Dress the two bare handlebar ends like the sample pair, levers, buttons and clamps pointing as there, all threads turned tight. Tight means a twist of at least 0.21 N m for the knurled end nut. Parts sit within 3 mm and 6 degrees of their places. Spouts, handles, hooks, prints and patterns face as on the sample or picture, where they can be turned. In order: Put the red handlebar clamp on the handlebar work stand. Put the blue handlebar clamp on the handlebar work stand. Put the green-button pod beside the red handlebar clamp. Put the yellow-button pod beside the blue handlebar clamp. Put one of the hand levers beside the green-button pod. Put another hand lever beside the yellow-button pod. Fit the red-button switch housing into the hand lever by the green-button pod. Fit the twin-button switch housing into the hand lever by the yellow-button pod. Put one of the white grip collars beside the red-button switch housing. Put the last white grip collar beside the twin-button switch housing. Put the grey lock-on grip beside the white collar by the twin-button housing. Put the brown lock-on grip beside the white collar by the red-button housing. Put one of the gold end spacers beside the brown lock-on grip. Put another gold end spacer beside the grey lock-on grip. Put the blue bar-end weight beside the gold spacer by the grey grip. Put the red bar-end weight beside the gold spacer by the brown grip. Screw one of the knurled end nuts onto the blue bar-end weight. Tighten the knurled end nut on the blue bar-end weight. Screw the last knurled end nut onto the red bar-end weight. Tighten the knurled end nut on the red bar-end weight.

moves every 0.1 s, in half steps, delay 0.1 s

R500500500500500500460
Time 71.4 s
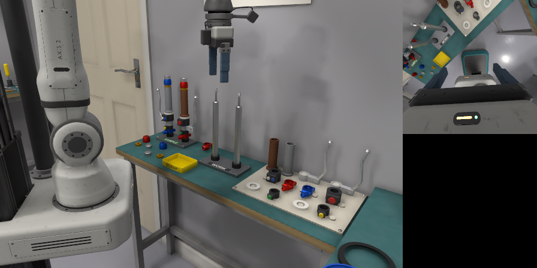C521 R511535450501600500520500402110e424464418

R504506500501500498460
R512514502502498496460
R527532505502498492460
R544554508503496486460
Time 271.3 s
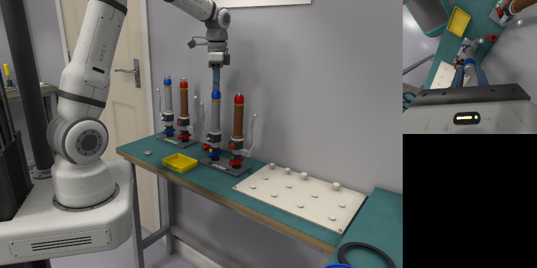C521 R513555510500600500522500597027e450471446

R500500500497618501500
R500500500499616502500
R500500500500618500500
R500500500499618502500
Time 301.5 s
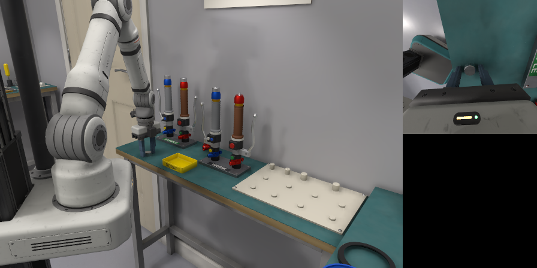C521 R445625527500600500566500575041e435487481

hold
hold
hold
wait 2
R500488500
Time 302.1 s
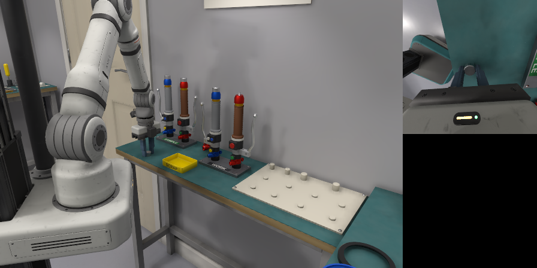C521 R445626527500600500566500575027e435487481

R503472499
R514450491500494500500
R529434484500488500500
R555422473499478502500
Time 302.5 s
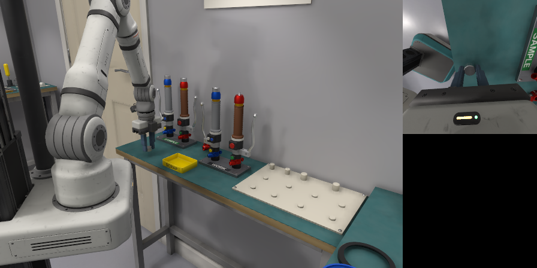C521 R447618526500600500564500577027e435483477

R575420461499470502500
R586418455500466500500
R586418455498466499500
R586416455498464499500
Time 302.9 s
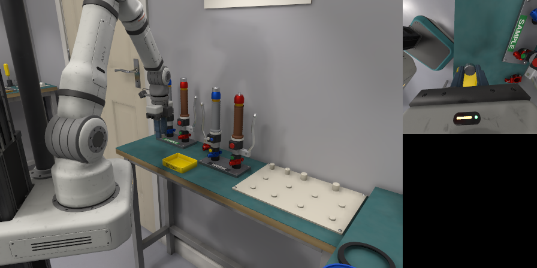C521 R463600518499600500545500589027e439474461

R587416456500464500500
R588416454501466498500
R586418453499466497500
R586418453498466499500
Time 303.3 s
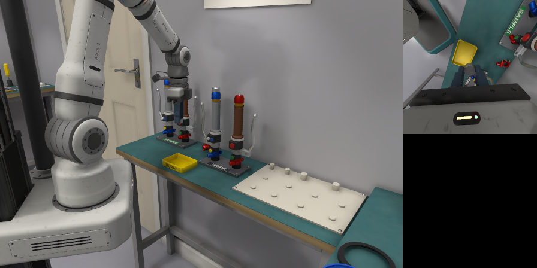C521 R481582508500600500521500598027e441469446

R586418453500466500500
R588418454500466500500
R591418458498466499500
R595422467498466499500
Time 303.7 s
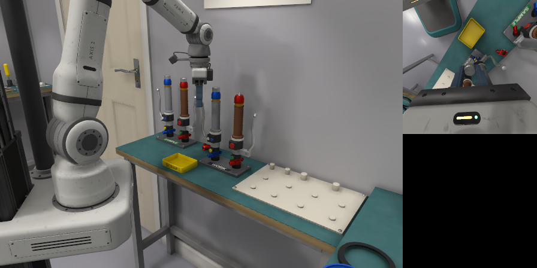C521 R500564498499600500496500600027e441467437

R598426478500466500500
R598432487500470500500
R593440496501474498500
R575454500501480498500
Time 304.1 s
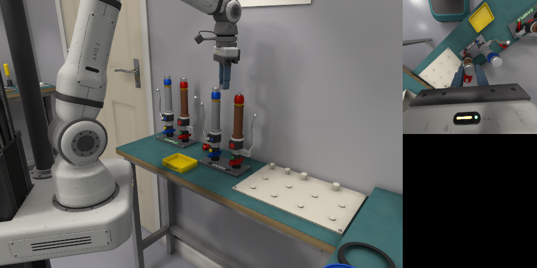C521 R521548493499600500472500596027e448469438

R554466502501484498500
R531480501
R516490500500496500500
R507496499500498500500
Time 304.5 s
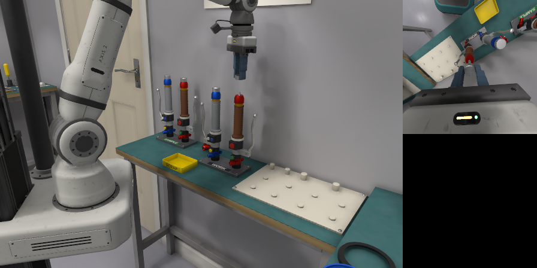C521 R531542493500600500463500593027e455471440

R502498501
hold
hold
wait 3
R500508500
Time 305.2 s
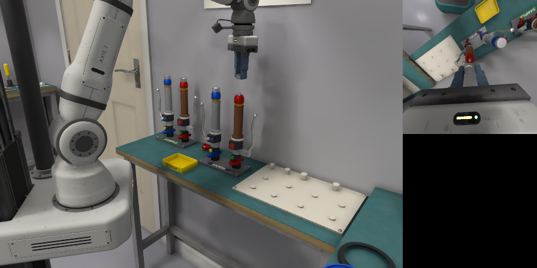C521 R532542493500600500462500593027e456472441

R498520499
R498536499
R498546499
R500542500
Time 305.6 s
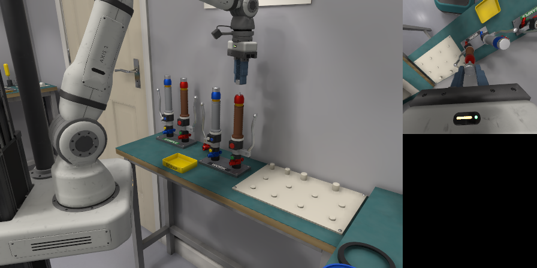C521 R531547493500600500462500593027e456472441

R500530500
R500520500
R498514499
hold
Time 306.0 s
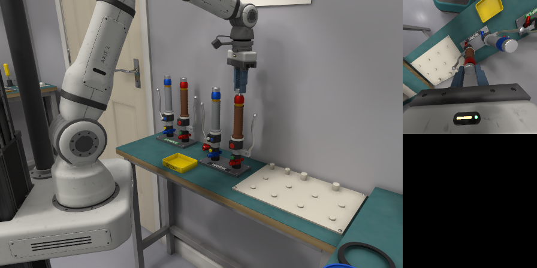C521 R532554493500600500462500593027e457472442

hold
hold
R498500499
R498502499500508500500
R498502499500548500500
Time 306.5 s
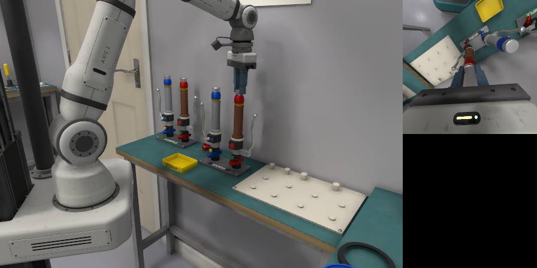C521 R532554493500600500462500593027e457472442

R498502499499592502500
R499502497499614502500
R499502497499620502500
R498502499497620501500
